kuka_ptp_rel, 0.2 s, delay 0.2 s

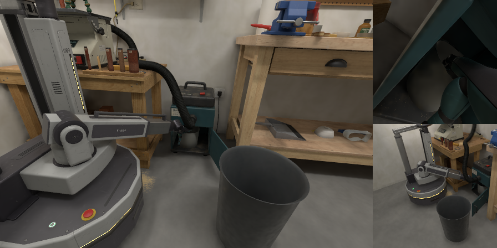R joints -52 72 146 31 -32 -46, 441 610 138, 7 14 -99, 22 96 16, 93, tips 14 -35 107, 21 130 100, 4 129 105, -13 131 100, -33 121 81. Torso joints 12. Camera 570 -532 842, -8 89 -45, 99 11 4

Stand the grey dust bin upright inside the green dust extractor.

PTP_REL {A1 0.35, A2 0.21, A3 -14.1, A4 0.21, A5 0.27, A6 0.65}
SET_little({little_x 1.0, little_y -0.6, little_z 1.0})
